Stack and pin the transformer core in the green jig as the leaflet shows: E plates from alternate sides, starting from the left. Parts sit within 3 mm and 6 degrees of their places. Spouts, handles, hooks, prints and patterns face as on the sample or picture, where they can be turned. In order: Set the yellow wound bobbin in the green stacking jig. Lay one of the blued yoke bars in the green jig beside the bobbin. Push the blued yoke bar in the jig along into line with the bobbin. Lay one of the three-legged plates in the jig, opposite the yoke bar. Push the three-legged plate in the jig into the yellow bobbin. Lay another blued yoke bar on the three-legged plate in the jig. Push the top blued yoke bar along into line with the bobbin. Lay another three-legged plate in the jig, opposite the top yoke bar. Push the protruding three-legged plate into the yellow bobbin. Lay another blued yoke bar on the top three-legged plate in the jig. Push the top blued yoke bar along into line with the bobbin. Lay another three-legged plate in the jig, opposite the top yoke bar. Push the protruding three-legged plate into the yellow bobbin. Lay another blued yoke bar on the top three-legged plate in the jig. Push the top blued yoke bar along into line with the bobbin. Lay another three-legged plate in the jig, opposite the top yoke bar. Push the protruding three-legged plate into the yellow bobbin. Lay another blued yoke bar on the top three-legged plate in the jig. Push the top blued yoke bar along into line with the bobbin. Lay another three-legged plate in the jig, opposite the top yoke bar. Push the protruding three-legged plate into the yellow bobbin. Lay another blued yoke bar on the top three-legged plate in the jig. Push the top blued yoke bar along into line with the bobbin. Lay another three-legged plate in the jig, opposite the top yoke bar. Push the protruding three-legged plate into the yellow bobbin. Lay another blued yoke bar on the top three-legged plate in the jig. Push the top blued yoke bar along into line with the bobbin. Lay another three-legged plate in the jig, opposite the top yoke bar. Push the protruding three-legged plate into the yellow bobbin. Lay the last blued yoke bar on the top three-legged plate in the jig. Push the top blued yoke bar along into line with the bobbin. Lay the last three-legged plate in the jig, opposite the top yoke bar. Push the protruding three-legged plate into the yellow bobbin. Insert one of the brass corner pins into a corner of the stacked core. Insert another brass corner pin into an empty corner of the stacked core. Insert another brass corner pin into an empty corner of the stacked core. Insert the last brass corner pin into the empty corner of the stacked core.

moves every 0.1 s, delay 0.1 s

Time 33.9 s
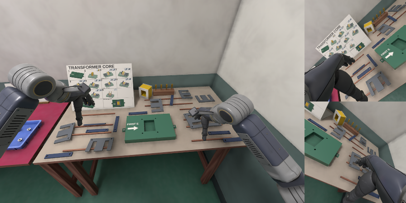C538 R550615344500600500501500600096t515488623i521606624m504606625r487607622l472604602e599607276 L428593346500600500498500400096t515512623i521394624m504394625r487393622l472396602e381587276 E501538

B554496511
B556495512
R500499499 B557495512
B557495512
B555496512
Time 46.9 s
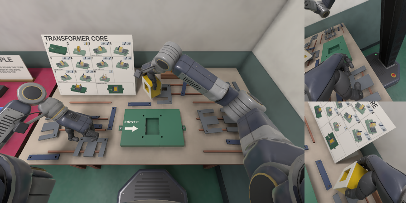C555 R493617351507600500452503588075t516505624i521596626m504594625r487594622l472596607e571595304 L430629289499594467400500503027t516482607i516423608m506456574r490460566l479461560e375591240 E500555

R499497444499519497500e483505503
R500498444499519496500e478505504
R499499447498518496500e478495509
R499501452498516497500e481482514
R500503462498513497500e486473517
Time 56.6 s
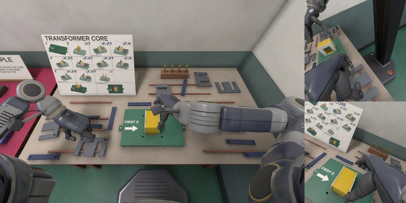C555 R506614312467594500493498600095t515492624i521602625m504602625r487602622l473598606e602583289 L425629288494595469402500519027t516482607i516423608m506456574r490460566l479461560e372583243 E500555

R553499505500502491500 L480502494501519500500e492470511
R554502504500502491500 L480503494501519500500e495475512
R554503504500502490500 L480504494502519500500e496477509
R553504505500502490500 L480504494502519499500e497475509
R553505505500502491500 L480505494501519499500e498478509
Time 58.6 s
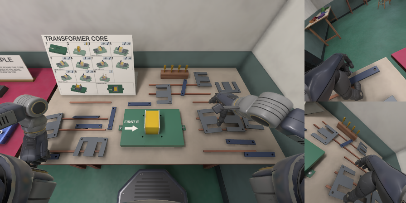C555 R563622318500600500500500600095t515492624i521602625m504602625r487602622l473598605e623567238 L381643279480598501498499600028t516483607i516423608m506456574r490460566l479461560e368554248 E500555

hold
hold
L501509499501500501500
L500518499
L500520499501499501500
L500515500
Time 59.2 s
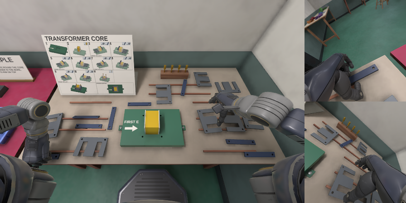C555 R563622318500600500500500600095t515492624i521602625m504602625r487602622l473598605e623567239 L380648279479598501498498600028t516483607i516423608m506456574r490460566l479461560e368558249 E500555

L500508500
hold
hold
L500500499
hold
Lt499500500
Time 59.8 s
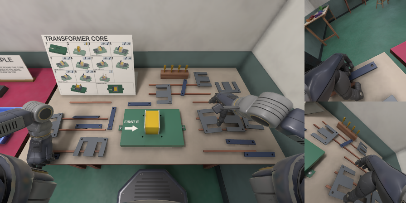C555 R563622318500600500500500600095t515492624i521602625m504602625r487602622l473598605e622567238 L380651279478598501498498600028t516483607i516424607m506456574r490460566l479461560e368560249 E500555

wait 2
Li500505501
hold
Li501505500
Li501505500
Li501505500
Li501505500
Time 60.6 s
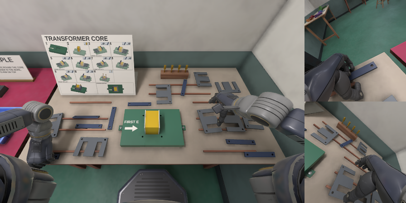C555 R563622318500600500500500600095t515492624i521602625m504602625r487602622l473598605e623567238 L380651279479598502498498600024t516483607i517432608m506456574r490460566l479461560e368560249 E500555

Li500505500
Li500505500
Li500505500
Lt500498500i500501500
Lt500495499i501502498m500500499r500500499l500500499
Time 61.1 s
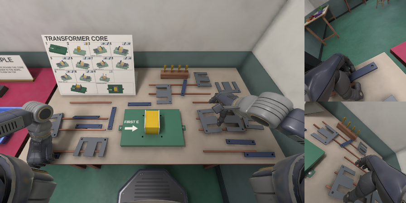C555 R563622318500600500500500600095t515492624i521602625m504602625r487602622l473598605e623567238 L380651279479598502497498600020t517483607i518438608m506456574r490460566l479461560e368560249 E500555

Lt500493498i501504497m500500497r500500497l501500497
Lt500492498i501506497
Lt500493499i501506499m500500497r500500497l501499497
Lt500494499i501505499m500500497r500500497l501500497
L501499499m500500497l500500498
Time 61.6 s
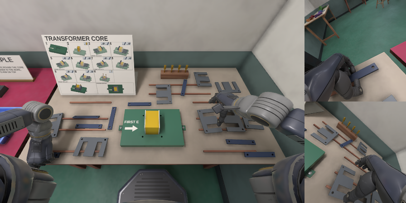C555 R563622318500600500500500600095t515492624i521602625m504602625r487602622l473598605e623567238 L380651279479598501497498600010t518474606i519441606m506456570r490460562l479461556e368560249 E500555

Lt499496498i501506498m500500497r500500497l500500498
L500500499m500500497l500500498
Li501507497m500500497r500499497l500499498
Lm500500497l500499498
hold
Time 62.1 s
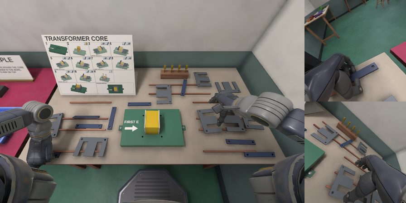C555 R563622318500600500500500600095t515492624i521602625m504602625r487602622l473598605e623567238 L380651279479598501498498600010t518473607i519441607m506456565r490459558l478460552e368559249 E500555

Lm500499498r500499498l500499499
hold
L500498499
L500495499r499498499l500499499
L500492499t498498498i500506497
L500489499t499501499i500504498
L500488499m500500501r500500501l501501501
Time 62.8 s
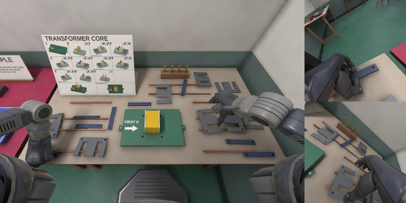C555 R563622318500600500500500600095t515492624i521602625m504602625r487602622l473598606e623567238 L380649279479598502498498600010t517473607i518441608m506455563r490457556l478458551e368558248 E500555

L500489500t500500499m500500502r500501502l501501502
L500492500t500498498m500500501
L500495499t500497498i501504498r500500499l500499500
L500497499t500496498m500500499
Lt500496498i501506497
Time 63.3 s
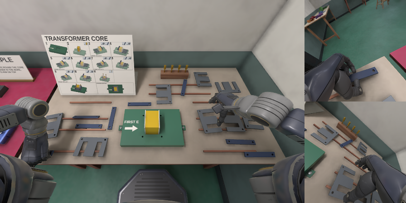C555 R563622318500600500500500600095t515492624i521602625m504602625r487602622l473598605e623567238 L380645279479598501498498600011t518474606i519442607m506455564r490457557l478458552e368555247 E500555

Lt500496498m500500499
Lt499496498i501507496
Ll500500499
hold
hold
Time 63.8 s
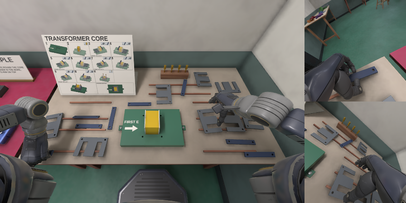C555 R563622318500600500500500600095t515492624i521602625m504602625r487602622l473598605e623567238 L380645279479598502498498600010t518473607i519441608m506455563r490457556l478458551e368555247 E500555

hold
L501488500
L504476501500499500500
L516471505500495501500
L529472510500491502500e502491515
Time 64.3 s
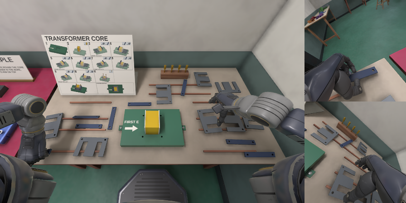C555 R563622318500600500500500600095t515492624i521602625m504602625r487602622l473598605e623567238 L381638280478598501496498600010t518473608i519441608m506455563r490457556l478458551e368552247 E500555

L540477515499488502500e505489531
L546482517499485502500e508487538
L549486518499484502500e509495538
L549488518499484502500e508503534
L549490517499484502500e510506534
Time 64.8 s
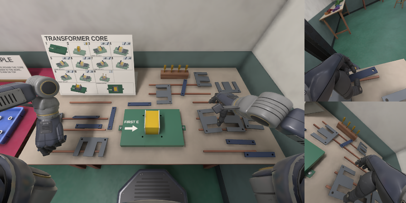C555 R563621318500600500500500600095t515492624i521602625m504602625r487602622l473598605e622567238 L404627288475597494471499596010t518473608i519441608m506455563r490457556l478458551e372548265 E500555

L550491517499483502500e512506534
L550491518499483501500e515506534
L549491518499483501500e516504531
L549492518499483501500e518507531
L549492518499484502500e519506530
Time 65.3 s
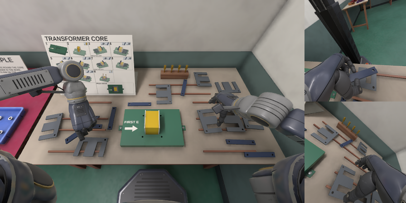C555 R563621318500600500500500600095t515492624i521602625m504602625r487602622l473598605e622567238 L431622297474595483443499582010t518473608i519441608m506455563r490457556l478458551e380551283 E500555

L549492518499484501500e521510529
L549493518499483501500
L549493518498483501500
L549494518498483501500e525504525
L548495518498483501500e524501522
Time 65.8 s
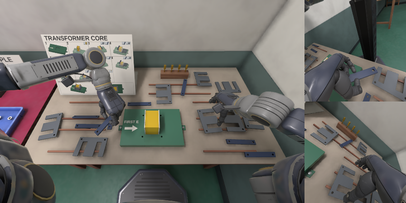C555 R563621317500600500500500600095t515492624i521602625m504602625r487602622l473598605e622566238 L458618307478594472421500561010t518473608i519441608m506455563r490457556l478458551e392555298 E500555

L548494518498483501500e524502520
L548495517498483500500e525504519
L548496517498483500500e527502518
L548497518499483501500e528502517
L548498518499483501500e528503515
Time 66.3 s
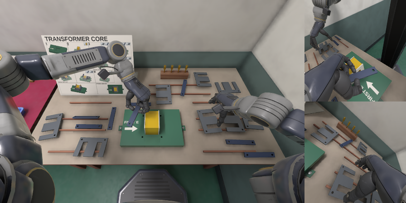C555 R563622317500600500500500600095t515492624i521602625m504602625r487602622l473598605e622567238 L485616317487592462406500533010t518473608i519441608m506455563r490457556l478458551e407556308 E500555

L547499518498483500500e527503513
L545503517498484499500e528504512
L536513512499487499500
L523526507499490500500
L509535503
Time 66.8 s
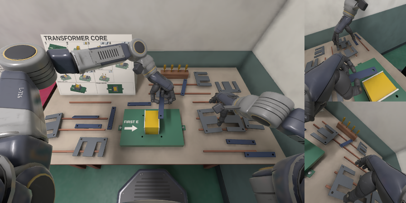C555 R563621317500600500500500600095t515492624i521602625m504602625r487602622l473598605e622566238 L509619325498590456400500506010t518473608i519441608m506455563r490457556l478458551e420560314 E500555

L498539499e502522499
L495535497e500518498
L496526497e500514498
L497514498e500507499
Le499502499
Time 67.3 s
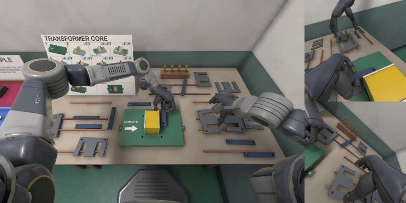C555 R563622317500600500500500600095t515492624i521602625m504602625r487602622l473598605e622567238 L510637325499590456400501503010t518473608i519441608m506455563r490457556l478458551e421569313 E500555

L499499499
hold
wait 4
L498498499
hold
L499499499
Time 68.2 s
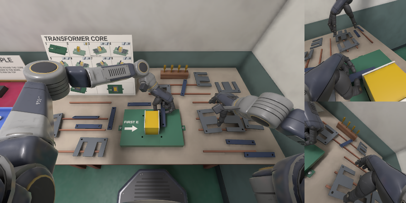C555 R563622317500600500500500600095t515492624i521602625m504602625r487602622l473598605e622567238 L509637325499590456400500504010t518473608i519441608m506455563r490457556l478458551e420570313 E500555

hold
L498502499500498500500
L496506500501497501500
L494507500501497501500
L495505499
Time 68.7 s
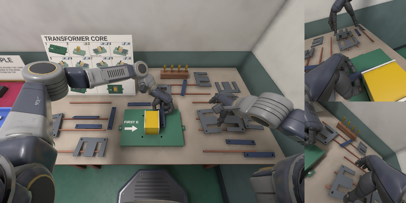C555 R563622317500600500500500600095t515492624i521602625m504602625r487602622l473598605e622567238 L508640325499590457400500500010t518473608i519441608m506455563r490457556l478458551e419570313 E500555

L497506499
L498508499
L499507499
hold
hold
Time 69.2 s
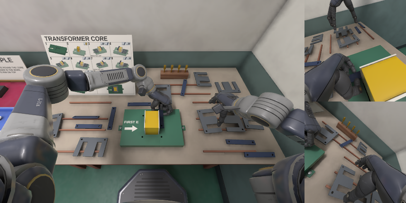C555 R563622317500600500500500600095t515492624i521602625m504602625r487602622l473598605e622567238 L507643325500590456400499500010t518473607i519441608m506455563r490457556l478458551e419572312 E500555

L499501500t500498499i501506497
Lt500499499i500502499
Lt500501500i500499500
L500500499t500503500i500498500
Lt499504500i500496500
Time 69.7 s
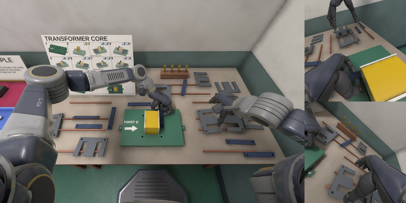C555 R563622317500600500500500600095t515492624i521602625m504602625r487602622l473598605e622567238 L507643325499590457400499500011t518474607i519440608m506455563r490457556l478458551e419573312 E500555

L499498499t499505500i500495500
L499495499t499502500i499492500m500501505r500500503l501502503
L499492500501501500500t500498500m500500506r500501504l500501503e500493501
L501494504504504499500i499496500m500500506r500502507l501502506e505493503
L503497508508508499500m500500506r500501504l500501503
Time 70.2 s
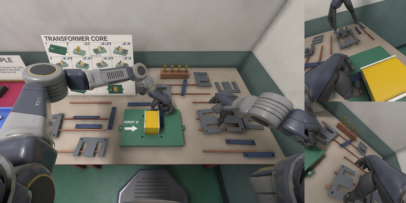C555 R563622317500600500500500600095t515492624i521602625m504602625r487602622l473598605e622567238 L508641326499591459400500502017t517476607i518431608m506456569r490459560l478460554e420570313 E500555

L504499510510509499500r500499503
L504499510511509498500m500501503r500500502l500500502
L504499510511510498500r500500502
L504499512510509498500m500500501
L506499519506505499500r500500502l501500502
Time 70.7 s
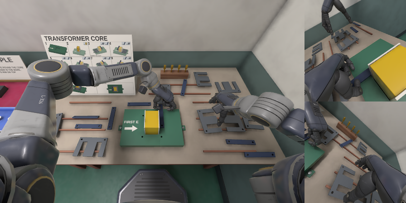C555 R563621317500600500500500600095t515492624i521602625m504602625r487602622l473598605e622567238 L510641333496597478402501520016t518475607i518431608m506457574r490459564l478460558e424569314 E500555

L507500525r500501501e522502504
L506503521r500501501
L503506513
L501505505
L499503499
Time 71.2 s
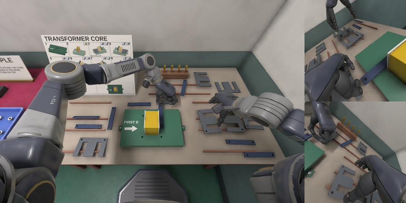C555 R563622317500600500500500600095t515492624i521602625m504602625r487602622l473598606e622567238 L513643342496598479402500521017t518475607i518431608m506456574r490460566l479461559e433572315 E500555

L499501493
L499500489
L499499485
L499499481t500500499
L499499480e490495499
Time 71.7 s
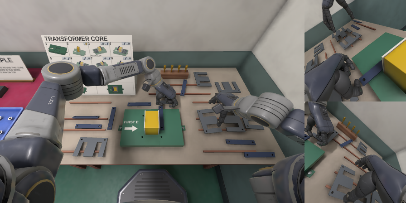C555 R563622317500600500500500600095t515492624i521602625m504602625r487602622l473598605e622567238 L513643336496598479402500521017t517475607i518431608m506456574r490460566l479461559e429572315 E500555

L498500481e491494499
L499500483
L499499486
L499499490
L499499494
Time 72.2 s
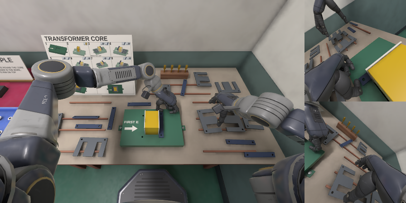C555 R563622317500600500500500600095t515492624i521602625m504602625r487602622l473598605e622567238 L513643329496598479402500521017t517475606i518431608m506456574r490460566l479461559e425570314 E500555

L499500496
hold
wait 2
Rm500499500
Rt500499500i498501500m500485499r500493500l499502499
Rt500497500i496502499m501458485r501464494l501483504
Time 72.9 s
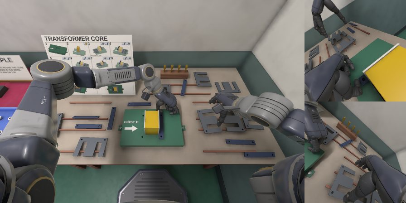C555 R563622317500600500500500600095t515492624i521602625m504601625r487601622l473598606e622567238 L513643328496598479402500521017t517475606i518431608m506456574r490460566l479461559e425570314 E500555

Rt500497499i495503498m502447461r502445472l505452494
Rt500497499m502463454r503452449l507442468
Rm502485467r502478456l503464452
Rr501495475l501491464
Rm500499496l500502486
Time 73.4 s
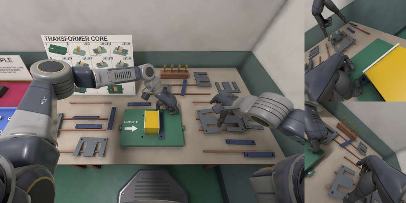C555 R563622317500600500500500600070t515488623i516601625m506544577r490541572l478537569e622567238 L513643328496598479402500521017t517475606i518431608m506456574r490460566l479461559e425570314 E500555

Rr500499497l501499497
Rr500500498l501500498
hold
hold
Rl500500499
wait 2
Le499504499
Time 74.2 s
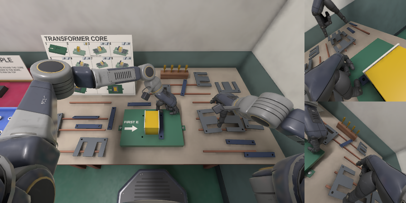C555 R563622317500600500500500600070t515488623i516601625m506544575r490540566l479539560e622567238 L513643328496598479402500521017t517475606i518431608m506456574r490460566l479461559e425570314 E500555

Le498516497
L499499499500501500500e497527494
Le497530492
Le499530491
Le501530490
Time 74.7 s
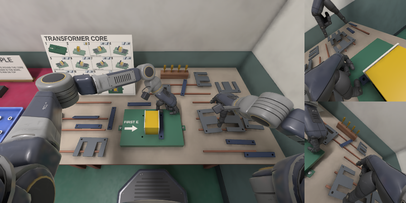C555 R563622317500600500500500600070t515488623i516601625m506544575r490540566l479539560e622567238 L513643328496598479402501522017t517475606i518431608m506456574r490460566l479461559e423582311 E500555

Le504530489
Le506529488
Le508528488
Rt500505501i499499500 Le509526488
R493497498500500501500t500515501i499491500 L494495502501496500500e501518489
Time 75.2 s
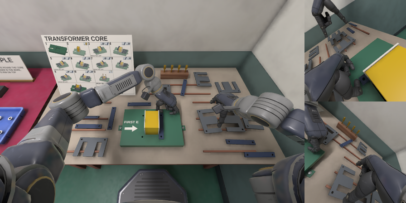C555 R563622317500600500500500600068t515489623i515600625m506544575r490540566l479539560e622567238 L513643328496598479402501522017t517475606i518431608m506456574r490460566l479461559e426598305 E500555

R483495496500500502500t500516499i500490500 L485487507501491500500
R472497495500500503500t500513495i500492498 L476484507502487500500
R463501494500500505500t500511488i500491488 L470485503502484500500
R458505493500500506500t501511485i501488482e494520536 L468487499502481500500
R456509493500500506500t500505491i501490485e490523541 L468488497502481500500
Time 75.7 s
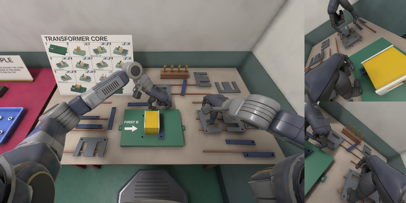C555 R547622315493600500500500600035t516513613i515581615m506544575r490540566l479539560e621573250 L500637331501598482400500496017t517475606i518431608m506456574r490460566l479461559e413602297 E500555

R456513493500500505500t500505494i500497493e485528543 L468489496502481500500
R456516493500500505500t500501499i500501501e480531542 L468490495502481500500
R458518494500500505500t500506497i500497499m500500498r500500498l500500498e477531537 L468490495502481501500
R461520494500500505500t500500499i500501500m500500499r500501500l501500500e475531529 L468491494502482501500
R465522495500500504500t500504499i501495498m500500499r500500499l500500499e476528523 L468491494502482501500
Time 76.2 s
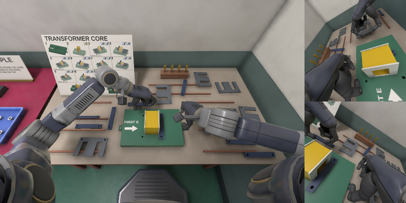C555 R524631312483599500500500600026t516518607i516576608m506544573r490540565l479539559e610589271 L483631329506599488408501461017t517475606i518431608m506456574r490460566l479461559e399607281 E500555

R470522496500500503500t500499500i500501500m500500501r500500501l500500501 L468492494502481502500
R478519497 L468492494501481502500
R485516498 L469492493501481502500e487503473
R490513498500500501500 L469492493502481502500
R493511498 L469492493502482502500
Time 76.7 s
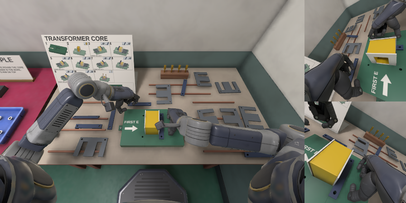C555 R513641311480598500500500600028t516518607i516577608m506544574r490540566l478539560e602599277 L466627326507600494428501430017t517475606i518431608m506456574r490460566l479461559e392610265 E500555

R496507499 L469493493501482502500
L469494493501481502500
L469494493501481502500
L469494492501481502500e497501478
L469494492500481503500
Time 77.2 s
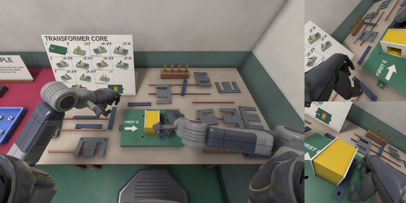C555 R512643311479598500500500600028t516518607i516577608m506544574r490540566l478539560e601600277 L449623323506600498457501410017t517475606i518431608m506456574r490460566l479461559e390613250 E500555

L470494492500481503500
L470495493500481503500
L469496492500481503500
L472498493500483502500
L476501493501486502500
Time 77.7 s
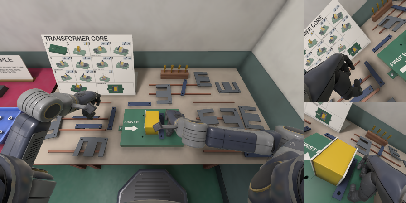C555 R512643311480598500500500600028t516518607i516577608m506544574r490540566l478539560e601600277 L432621319502600500491500400017t517475606i518431608m506456574r490460566l479461559e391614241 E500555

L484502495500491502500
L494501498500496501500
hold
hold
L501499499
hold
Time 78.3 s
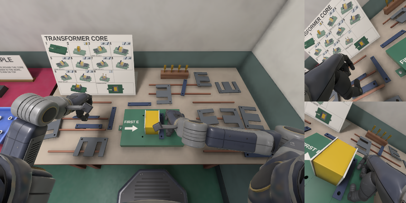C555 R512643311480598500500500600028t516518607i516577608m506544574r490540566l478539560e601600277 L428622318500600500500500400017t517475606i518431608m506456574r490460566l479461559e392615238 E500555

hold
L502499499
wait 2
R500500499 L500500499
R499501499
R497501499
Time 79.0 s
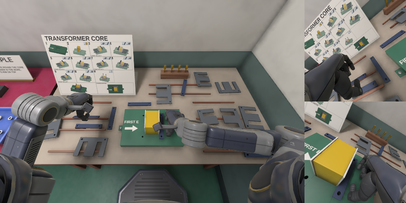C555 R512643311480598500500500600028t516518607i516577608m506544574r490540566l478539560e601600277 L428622318500600500500500400017t517475606i518431608m506456574r490460566l479461559e392615239 E500555

R497500499
R497500499
hold
R499499500
hold
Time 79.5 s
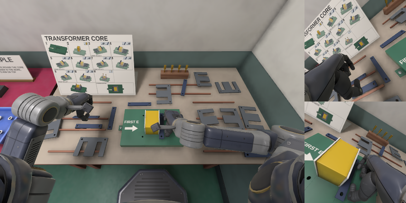C555 R510643311480598500500500600028t516518607i516577608m506544574r490540566l478539560e599601278 L428622318500600500500500400017t517475606i518431608m506456574r490460566l479461559e392615239 E500555

R500500499
Ri500499500
hold
Re500505494
Re498513487
Re496517483
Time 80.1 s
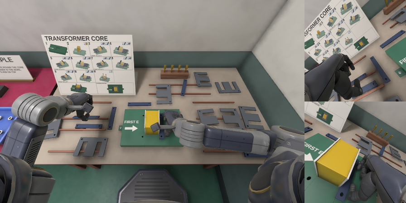C555 R510643311479598500500500600027t516518607i516576608m506544574r490540566l478539560e599604275 L428622318500600500500500400017t517475606i518431608m506456574r490460566l479461559e392615238 E500555

R506497500e502509484 L500499497500503499500t499507500i499493499
R516492500e513495485 L500497493500509498500
R528488501e525482481 L499498490500515497500i499495500
R539486503e534471472 L500500488500517497500
R546487504e537463463 L500502488499518496500
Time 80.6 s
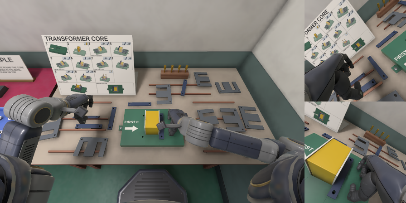C555 R519640312479598500500500600027t516518607i516576608m506544574r490540566l478539560e608600264 L428622315503600500484500401026t516482606i516424607m506456574r490460566l479461559e392614232 E500555

R550488505e534458457 L499504488499518496500
R551489505e528456454 L499505488499518496500t500501500
R551489505e521454454 L499506488498518496500
R551490506e514454457 L499506488498518497500
R551492507e509452463 L499506488498518497500
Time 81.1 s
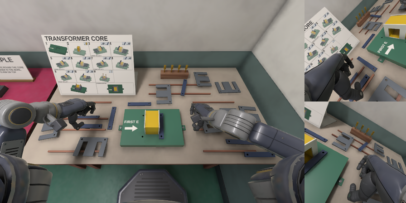C555 R546633315480598500500500600027t516518607i516576608m506544574r490540566l478539560e621575240 L428624309510599495452500412027t516482606i516424608m506456574r490460566l479461559e392613226 E500555

R551493506e504452469 L499506488498519497500
R551493506500501500500e500452477 L499507489498519497500e496497501
R550494506 L500507488497518497500e493494503
R551495506 L500507488497518497500
R549495506 L500507489497518498500
